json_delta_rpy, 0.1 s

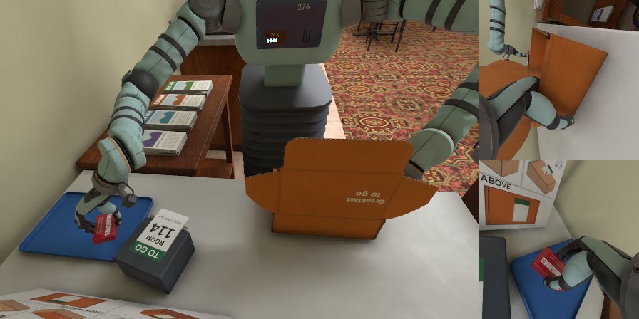R 587 -429 855, -1 -2 -100, 35 -94 1, 40, tips 13 13 104, 18 65 105, 3 66 105. L 516 184 813, 50 -2 -87, 2 100 -1, 36, tips 13 -16 105, 18 -64 105, 4 -64 105. Base. Camera 894 -72 1324, -75 -9 -66, -7 100 -6

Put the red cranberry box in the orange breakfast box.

{"right": {"position": {"x": -4.5, "y": 10.1, "z": 13.8}, "rotation": {"roll": 0.0, "pitch": -0.1, "yaw": 1.3}, "grip": 0.31}}
